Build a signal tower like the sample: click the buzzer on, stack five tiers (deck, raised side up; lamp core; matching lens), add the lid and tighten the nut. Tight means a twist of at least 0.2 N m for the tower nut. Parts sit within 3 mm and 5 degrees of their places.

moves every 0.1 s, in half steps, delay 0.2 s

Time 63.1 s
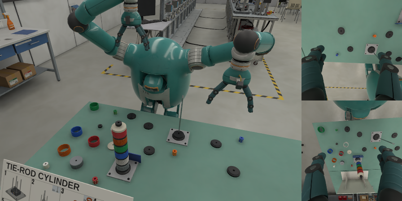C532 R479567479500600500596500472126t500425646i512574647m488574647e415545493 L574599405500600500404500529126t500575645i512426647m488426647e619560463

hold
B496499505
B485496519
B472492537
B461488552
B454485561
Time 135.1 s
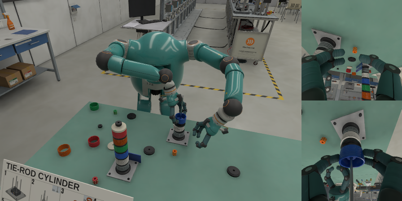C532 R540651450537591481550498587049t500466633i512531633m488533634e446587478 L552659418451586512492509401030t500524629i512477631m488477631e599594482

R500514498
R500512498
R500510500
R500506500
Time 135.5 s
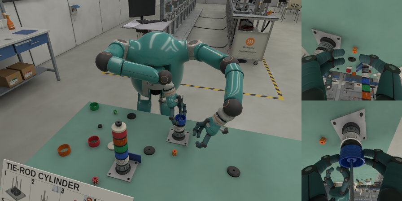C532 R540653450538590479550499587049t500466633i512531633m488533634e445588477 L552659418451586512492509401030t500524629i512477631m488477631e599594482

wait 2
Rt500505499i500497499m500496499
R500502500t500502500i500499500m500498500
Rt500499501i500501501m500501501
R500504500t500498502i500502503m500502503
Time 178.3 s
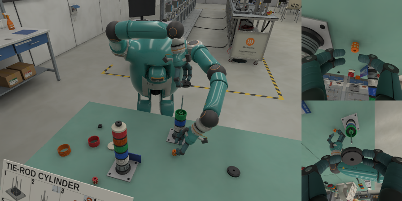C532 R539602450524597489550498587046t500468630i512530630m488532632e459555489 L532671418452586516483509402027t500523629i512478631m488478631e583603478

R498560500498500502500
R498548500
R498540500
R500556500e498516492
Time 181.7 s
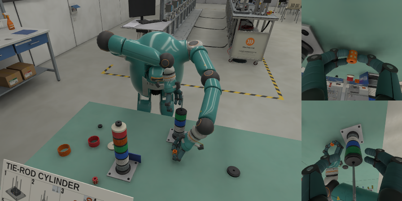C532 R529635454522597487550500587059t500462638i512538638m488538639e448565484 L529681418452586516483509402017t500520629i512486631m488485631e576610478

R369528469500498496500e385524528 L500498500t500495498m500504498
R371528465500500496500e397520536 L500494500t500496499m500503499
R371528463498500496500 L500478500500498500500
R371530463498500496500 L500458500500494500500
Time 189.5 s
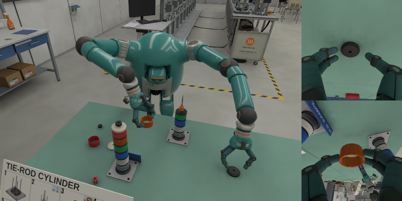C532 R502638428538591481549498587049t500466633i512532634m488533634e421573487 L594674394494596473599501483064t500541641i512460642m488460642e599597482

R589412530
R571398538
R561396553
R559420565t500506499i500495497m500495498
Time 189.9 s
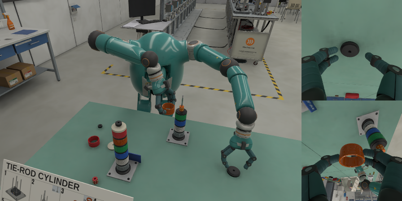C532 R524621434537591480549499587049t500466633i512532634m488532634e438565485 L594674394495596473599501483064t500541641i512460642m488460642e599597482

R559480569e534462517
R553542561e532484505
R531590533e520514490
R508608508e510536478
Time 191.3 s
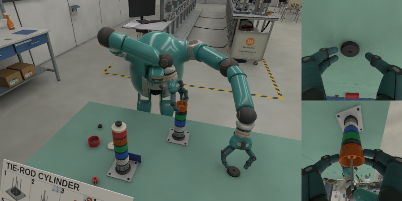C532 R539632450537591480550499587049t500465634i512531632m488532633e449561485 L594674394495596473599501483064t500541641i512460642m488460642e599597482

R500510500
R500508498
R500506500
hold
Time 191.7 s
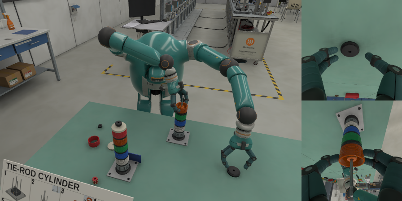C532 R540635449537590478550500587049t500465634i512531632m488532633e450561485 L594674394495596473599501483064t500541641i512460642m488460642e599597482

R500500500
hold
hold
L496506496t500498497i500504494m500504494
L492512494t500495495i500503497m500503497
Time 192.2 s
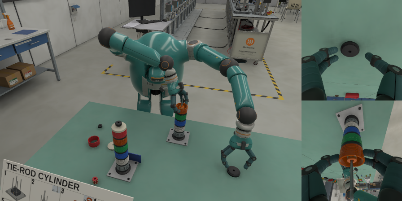C532 R540635449537590478550500587049t500465634i512531632m488532633e450561485 L594674394495596473599501483064t500541641i512460642m488460642e599597482

L490518494t500496499i500502500m500502500
L494520494t500500499i500501497m500501497
L498524498t500499499i500500499m500500499
L498524500t500499502i500503499m500503499
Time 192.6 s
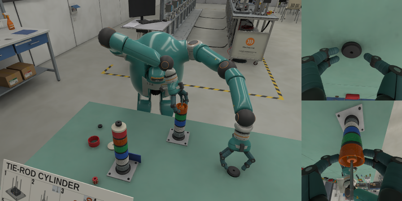C532 R540635449537590478550500587049t500465634i512531632m488532633e450561485 L593677393495596473599501483057t500537638i512463639m488463639e596600481

L500516498t500501500i500501498m500501498
L500510498t500500499i500501500m500501500
Lt500497498i500502499m500502499
Lt500493497i500505499m500505498
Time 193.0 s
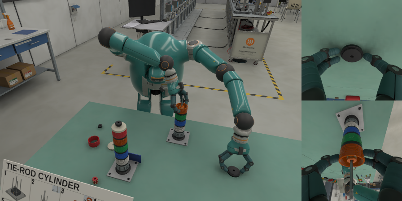C532 R540635450537590478550501587049t500465634i512531632m488532633e450561485 L593680393495596473599501483054t500536637i512465636m488465636e595603481

Lt500500498i500499500m500499499
Li500498500
Lt500504499
Lt500502500i500497501
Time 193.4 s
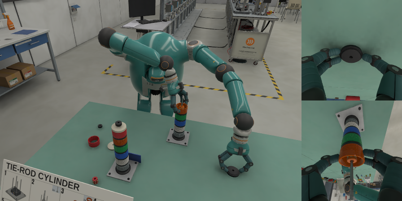C532 R540635449537590478550500587049t500465634i512531632m488532633e450561485 L592681393494596473599501483050t500534634i512467635m488467635e595603481

hold
L500500500500500500500i500497501
hold
Li500497501
R500500500
Li500498501
L500498500
L500486500
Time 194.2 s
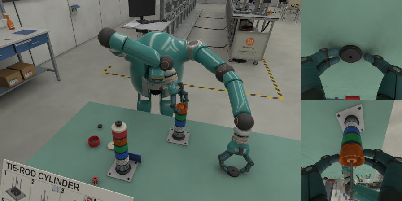C532 R540635449537590478550500587049t500465634i512531632m488532633e450561485 L593680393494596473599501483055t500536634i512464635m488464635e595603481

L500474500
L500470500500500498500i500501500
L500476500
L500488500
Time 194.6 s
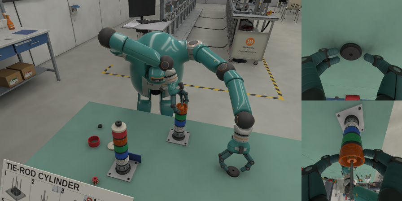C532 R540635449537590478550500587049t500465634i512531632m488532633e450561485 L592678393494596473599501483056t500536634i512463636m488464635e596601481

hold
hold
Lt500501501i500499502m500498502
Lt500505506i500496506m500495506
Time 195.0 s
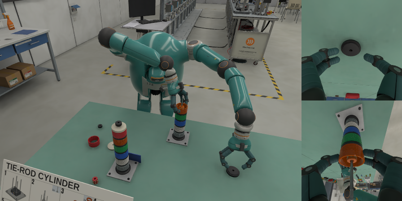C532 R540635449537590478550500587049t500465634i512531632m488532633e450561485 L593674393495596473599500483055t500536634i512464636m488464636e596599481

hold
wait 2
Lm500500501
hold
hold
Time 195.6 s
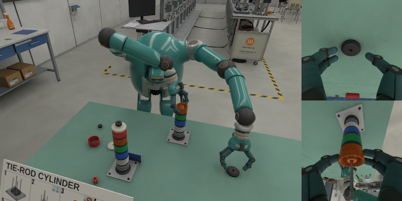C532 R540635449537590478550500587049t500465634i512531632m488532633e450561485 L593674393495596473599500483065t500541641i512459642m488459641e596599481

hold
L496512502t500499499i500502498m500502498
L494526502t500495494i500505494m500505494
L496530502t500496499i500502500m500502500
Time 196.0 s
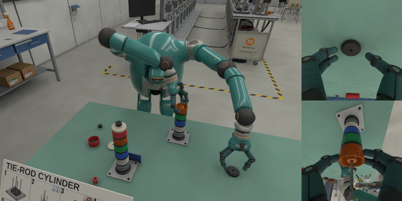C532 R540635449537590478550500587049t500465634i512531632m488532633e450561485 L593674393495596473599500483065t500541641i512459642m488459642e596599481

L498526500t500500499i500502496m500502496
L500518500t500499498i500499500m500499500
L502514500t500499501i500503499m500503498
Lt500494500i500506499m500506498
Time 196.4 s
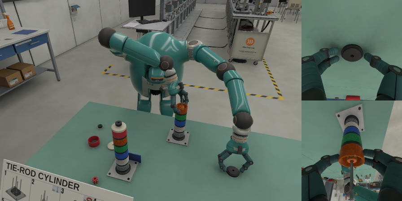C532 R540635450537590478550500587049t500465634i512531632m488532633e450561485 L591680393495596473599500483057t500538638i512463637m488463638e595602481

Lt500492499i500508498m500508497
hold
Lt500496498i500504498m500503498
Rt500505499i500497499m500496499 Lt500500499i500501499m500501498
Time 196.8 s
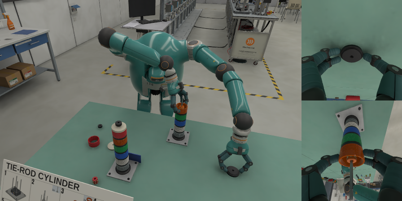C532 R540635450537590478550500587049t500465634i512531632m488532633e450561485 L592680393495596472599500483048t500533637i512467636m488468636e595603481

Rt500502500i500499500m500499500 L500508502t500501499i500500499m500499498
R500498500t500499501i500501501m500501501 Lt500500499i500500499m500500498
Rt500498503i500502503m500502503 L500506502t500498498i500501498m500501498
R498496500t500497504i500503505m500503505 Lm500501498
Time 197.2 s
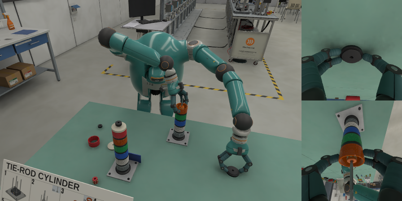C532 R540635450537590479550500587050t500465634i512531632m488532633e450561485 L592681393495596472599500483048t500534635i512469634m488469634e595603481

R488484506t500495506i500504507m500504507 Lt500498498i500501498m500501498
R470472515t500496505i500505507m500504506 Lm500502498
R439474525500502500500i500504504m500503503 Li500502499
R407484526500504500500t500499500i500503502m500502501 Lt500498498m500503498
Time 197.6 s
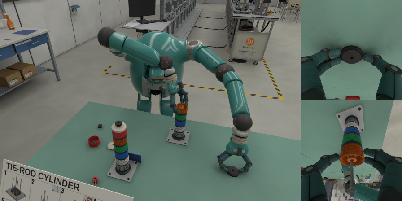C532 R539634450537590478550500587058t500461639i512536638m488536639e449560486 L592681393495596473599500483048t500534633i512469632m488469632e595603481

R388500498500514498500t500500499
R383512464500524498500i500501500 Lt500496497i500503499m500504498
R383520446502528498500m500501500e422512524
R385522440502530498500e432514523 Lt500496498m500505498
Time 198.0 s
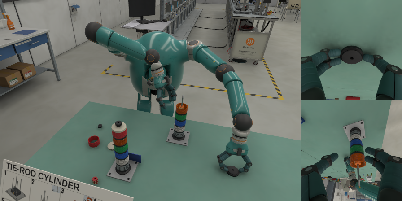C532 R521630453536590476554501584064t500458641i512540642m488539642e431556491 L592681393495596473599500483047t500534632i512469631m488469631e595603481

R387522438500530498500e436518523 Lt500495499i500503500
R385522438498530498500e442522521 Lm500506498
R385520438498530498500e444522523 Lt500494499i500504500
R385522438500530498500e452522521 L500498500
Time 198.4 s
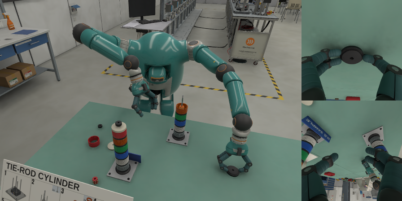C532 R496635440532589469571499570064t500459641i512540642m488540642e416560496 L592682393495596473599500483047t500533631i512470631m488469630e595603481

R385522438500528498500e462522517 Lt500493497i500504499m500507497
R387520438498528498500
R387520438498530498500 L500498500
R385520438498530498500 L500496500
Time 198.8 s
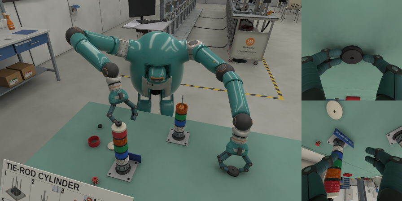C532 R467639425526588461586497551065t500459641i512540642m488540642e404566501 L592681393495596473599500483046t500533631i512470631m488470630e595603481

R387522438498530498500 L500494500
R391524434498530498500 L500490500500502500500
R410534420498534498500 L500472500500504500500
R442546407498538498500 L498452502500508500500
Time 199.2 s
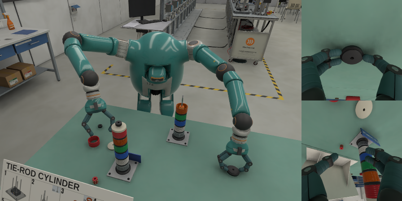C532 R443644411518588455595496530065t500459641i512540642m488540642e400573501 L592680393495596473599500483046t500533631i512470631m488470630e595602481

R492556400498538498500e580548428 L484424516502516500500
R534564401498534498500e608560420 L467406535502524502500t500492498i500504499m500508497
R554562417496530498500 L455406549502526502500
R557560431496528498500 L447414557502526500500
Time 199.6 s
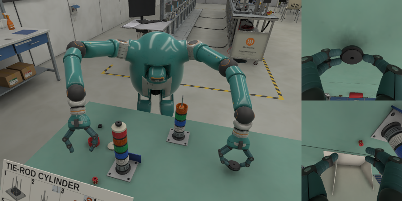C532 R433653393509587452600493507065t500459641i512540642m488540642e409581491 L590670395494596473597500476046t500533631i512470631m488470630e599594482

R545556449496522500500 L439418563502528500500
R529552471498516500500 L433410565502530502500
R516536488 L431406569502530502500
L431404569502530500500e511438536
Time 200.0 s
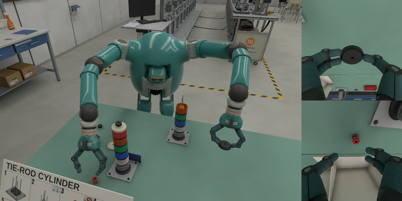C532 R443668377500587450599492486065t500459641i512540642m488540642e435600478 L577648408487596476589500455046t500533632i512470631m488470630e609572492

L431404569502532500500
L429404570502532500500
L431406569504530500500
L429404570504530502500
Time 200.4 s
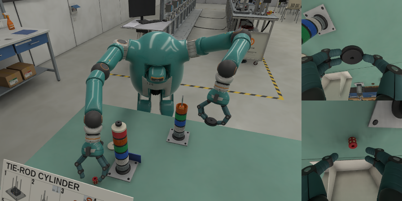C532 R444671377499587450598491484065t500459641i512540642m488540642e437602478 L562627423482596480577500436046t500533632i512470631m488470630e611560500

L429410570502532502500
R500500500 L431418569502530500500
L439442559502524500500e480468512
L451470547502518500500
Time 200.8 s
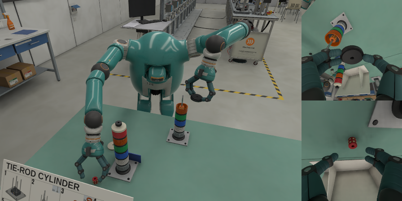C532 R444671377499587450598492484065t500459641i512540642m488540642e437602478 L547607439478596485560501420046t500533632i512470631m488470630e610552504

L471492531502512500500
L488498512m500509496
hold
hold
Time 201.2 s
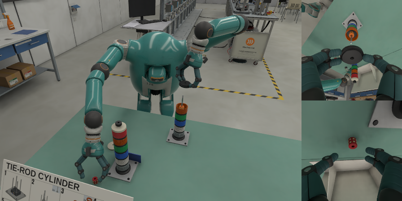C532 R444671377499587450598492484065t500459641i512540642m488540642e437602478 L538601448477597488550501414046t500533632i512470631m488470630e607549505

hold
hold
hold
L500522500498500496500
L498546502496500492500
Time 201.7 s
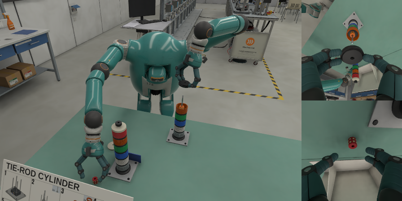C532 R444671377499587450598492484065t500459641i512540642m488540642e437602478 L538601448477597489550502413046t500534632i512471631m488470630e607549505

L496558502496500490500
L496556500496500492500
L498546500
L500534502
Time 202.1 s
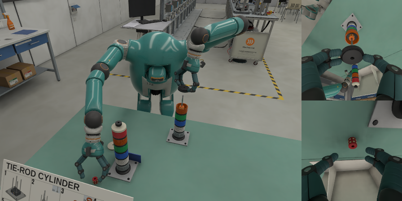C532 R444671377499587450598492484065t500459641i512540642m488540642e437602478 L538609448481597487550498413046t500534632i512471631m488470630e607550504

L502536502
L502544500
L500550500e498508492
L500550500
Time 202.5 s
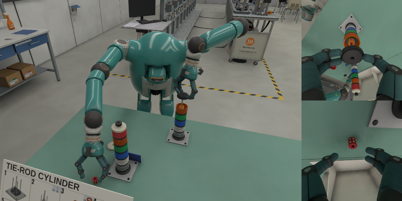C532 R444671377499587450598492484065t500459641i512540642m488540642e437602478 L538618448483597486550496413046t500534632i512471631m488470630e607553502

L502540500
L502530500
hold
hold
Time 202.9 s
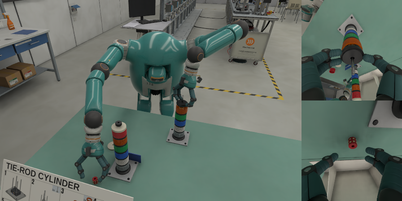C532 R444671377499587450598492484065t500459641i512540642m488540642e437602478 L538629448483597486550496413046t500534632i512471631m488470629e607555500

L500502500
hold
Rt500502497i500496494m500496494
R506504502t500508493i500488489m500488489
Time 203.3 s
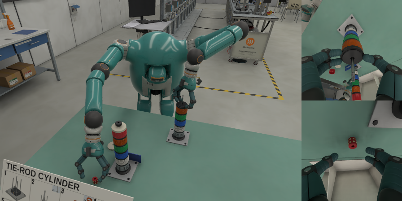C532 R444671377499587450598492484065t500459641i512540642m488540642e437602478 L538630448483597485550496413046t500534632i512471631m488470629e607555500

R510506506t500511489i500489490m500489490
R510508506t500509492i500490494m500490494
R506510504i500492498m500492498
R504514502t500503498
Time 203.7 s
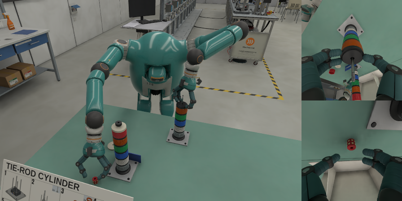C532 R446672377499587450598492484044t500468632i512529632m488529632e436601478 L538630448483597485550496413046t500534632i512471631m488470629e607555500

R502516500t500503500
R500518500t500506500i500498500
R500520500
R500520500t500502500
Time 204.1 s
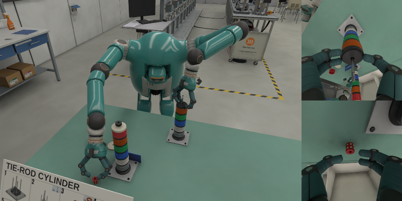C532 R447675378499587450598492484032t500473629i512522631m488522631e437603478 L538630448483597485550496413046t500534632i512471631m488470629e607555500

R500516500t500500499i500498499m500498499
R500512498t500503499i500496499m500496499
R500510498t500501500i500499500m500499500
Ri500501501m500501501
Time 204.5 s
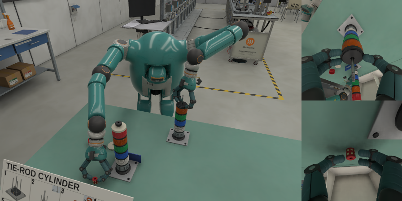C532 R446679378499587450598492484028t500476629i512521631m488522630e438606478 L538630448483597485550496413046t500534632i512471631m488470629e607555500

hold
Ri500502500
hold
Rt500504500i500495500m500496500 Lt500494498i500502500m500506497
R500502500t500505500i500495500m500495500 Lt500498499i500501500m500502499
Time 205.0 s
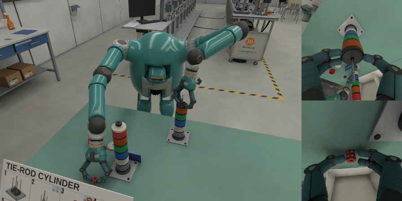C532 R446680378499587450598492484027t500477629i512521631m488521631e439607478 L538630448483597485550496413046t500534632i512471631m488470629e607555500

Rt500505500i500495500m500495500 L502500500t500501501i500499500m500499500
Rt500503500i500495500m500495500 Lt500502502i500498500m500498502
Rt500503500i500495500m500495500 L502496502t500504505i500496501m500496504
Rt500498500i500495500m500500499 L512484508t500503505i500497501m500497504
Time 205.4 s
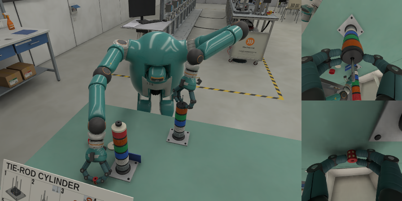C532 R446680378499587450598492484017t500482629i512516631m488516631e439607478 L538630448483597486550496413048t500535633i512470631m488469630e607556500

Rt500500499i500499499m500499499 L530472517t500500502i500496503m500498503
R500502500t500503498i500498498m500497498 L561470537t500498498i500497504m500499502
Rt500507497i500497497m500495498 L589474554500498500500t500499497
Rt500506497 L607474564498492506500t500500498m500499501
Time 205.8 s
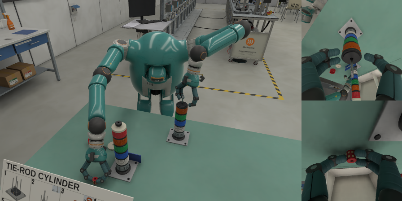C532 R446680378499587450598491484017t500481629i512514631m488515631e439607478 L543626451483597485550496413054t500537637i512466633m488466634e610555503

Rt500506497i500494498m500495498 L611474568498486512500
L611478568496482514500
R500494500 L603486564496482512500
R500476500i500494497 L571508544498486508500
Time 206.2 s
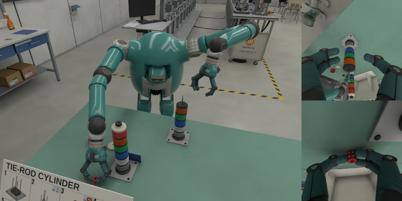C532 R446680378499587450598491484015t500483629i512515631m488514630e439608478 L566620465478596482557497418055t500536634i512464635m488465635e632560522

R496454502 L539526523500490506500
R476438519500496500500 L516522508
R459430541502488500500 L504508502
R439434567502480500500 L498500502500500500500
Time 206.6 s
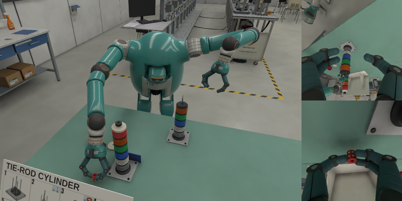C532 R445672379499587450598492485015t500483629i512514631m488514630e433598479 L580623473474594478564500423055t500536634i512464635m488465635e644572542

R432448589504472500500
R460446601504466500500 L500500500
R508438598504462500500
R558436583504462500500
